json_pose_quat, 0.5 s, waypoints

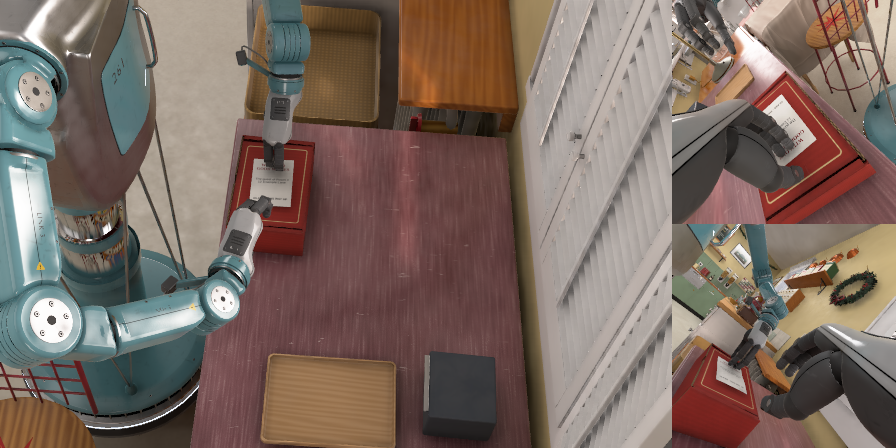R 358 -156 945, 15 65 -75, 17 73 67, 40, tips 15 20 125, 21 74 126, 4 75 125. L 359 82 859, 0 10 -99, -6 99 10, 25, tips 15 -27 124, 21 -67 125, 4 -67 125. Base. Camera 513 -1057 2224, -1 59 -81, 99 11 6
{"right": {"position": [0.358, -0.156, 0.945], "rotation": [0.041, 0.108, 0.928, 0.355], "gripper": 0.040, "thumb": [0.015, 0.020, 0.125], "index": [0.021, 0.074, 0.126], "middle": [0.004, 0.075, 0.125]}, "left": {"position": [0.359, 0.082, 0.859], "rotation": [0.002, -0.032, 0.998, 0.051], "gripper": 0.025, "thumb": [0.015, -0.027, 0.124], "index": [0.021, -0.067, 0.125], "middle": [0.004, -0.067, 0.125]}, "base": [0.000, 0.000, 0.000]}

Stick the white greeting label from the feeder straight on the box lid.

{"right": {"position": [0.358, -0.156, 0.944], "rotation": [0.041, 0.107, 0.927, 0.356], "thumb": [0.016, 0.019, 0.125], "index": [0.021, 0.074, 0.125]}, "left": {"position": [0.366, 0.063, 0.864], "rotation": [-0.001, -0.032, 0.999, 0.022], "gripper": 0.040, "thumb": [0.015, -0.018, 0.124], "index": [0.022, -0.078, 0.126], "middle": [0.004, -0.078, 0.126]}}
